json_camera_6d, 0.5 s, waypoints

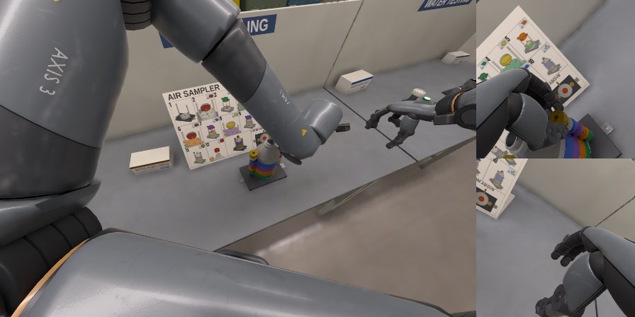R 434 -75 480, 0 58 82, -18 -80 57, 65, tips 17 6 123, 27 88 125, 6 88 125, -13 41 67. L 156 -52 547, 0 58 82, 23 80 -56, 16, tips 17 -30 123, 25 -64 124, 6 -61 124, -13 -40 61. Base. Camera 585, 0 -58 -81
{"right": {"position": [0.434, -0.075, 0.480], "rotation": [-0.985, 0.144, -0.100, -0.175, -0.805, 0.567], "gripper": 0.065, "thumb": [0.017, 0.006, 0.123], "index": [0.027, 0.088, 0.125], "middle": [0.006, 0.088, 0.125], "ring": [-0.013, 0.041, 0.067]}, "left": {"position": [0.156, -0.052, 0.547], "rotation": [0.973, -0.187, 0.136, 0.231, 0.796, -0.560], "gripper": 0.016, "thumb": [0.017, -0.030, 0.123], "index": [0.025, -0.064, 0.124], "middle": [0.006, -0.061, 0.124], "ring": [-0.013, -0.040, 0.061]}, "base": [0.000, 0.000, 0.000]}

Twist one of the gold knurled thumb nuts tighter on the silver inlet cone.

{"right": {"position": [0.435, -0.074, 0.481], "rotation": [-0.985, 0.144, -0.100, -0.175, -0.805, 0.567], "gripper": 0.066, "thumb": [0.017, 0.006, 0.123], "index": [0.028, 0.088, 0.125], "middle": [0.006, 0.088, 0.125], "ring": [-0.013, 0.041, 0.066]}, "left": {"position": [0.158, -0.054, 0.547], "rotation": [0.970, 0.202, -0.136, -0.243, 0.793, -0.558], "gripper": 0.000, "thumb": [0.021, -0.065, 0.107], "index": [0.023, -0.044, 0.117], "middle": [0.006, -0.045, 0.116], "ring": [-0.013, -0.041, 0.058]}, "base": [0.000, 0.000, 0.000]}
